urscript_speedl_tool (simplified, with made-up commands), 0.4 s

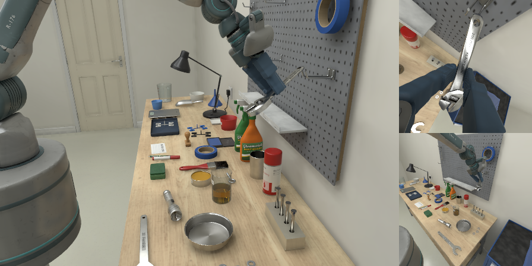R 192 173 732, 59 80 -10, 34 -36 -87, 20. Camera 644, -1 37 93, 100 3 0

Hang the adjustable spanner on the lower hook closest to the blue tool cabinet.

speedl(in_tool([0.021, 0.009, 0.033, 0.00, 0.04, -0.01]), a=5)
rq_move(255)
